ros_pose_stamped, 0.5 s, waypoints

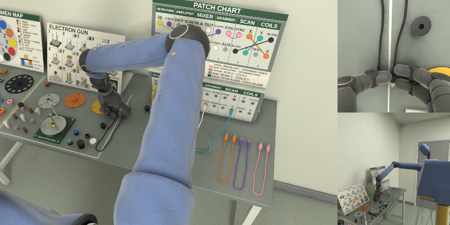R 768 168 860, 17 -8 -98, 1 100 -7, 5, tips 0 -16 158, 15 10 160, -15 13 161. Base. Camera 24 -310 1843, 63 19 -75, 29 -96 0
pose: {position: {x: 0.7682, y: 0.1679, z: 0.8596}, orientation: {x: 0.002, y: 0.996, z: -0.038, w: 0.087}}
gripper: {position: 0.0046}
thumb: {thumb_x: 0.0000, thumb_y: -0.0155, thumb_z: 0.1581}
index: {index_x: 0.0152, index_y: 0.0098, index_z: 0.1600}
middle: {middle_x: -0.0152, middle_y: 0.0134, middle_z: 0.1606}
base: {forward: 0.0000, left: 0.0000, turn_left: 0.000}

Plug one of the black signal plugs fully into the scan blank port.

pose: {position: {x: 0.7521, y: 0.1541, z: 0.9367}, orientation: {x: 0.004, y: 0.996, z: -0.032, w: 0.086}}
gripper: {position: 0.0000}
thumb: {thumb_x: 0.0000, thumb_y: -0.0115, thumb_z: 0.1572}
index: {index_x: 0.0152, index_y: 0.0068, index_z: 0.1590}
middle: {middle_x: -0.0152, middle_y: 0.0093, middle_z: 0.1586}
base: {forward: 0.0003, left: 0.0000, turn_left: 0.000}
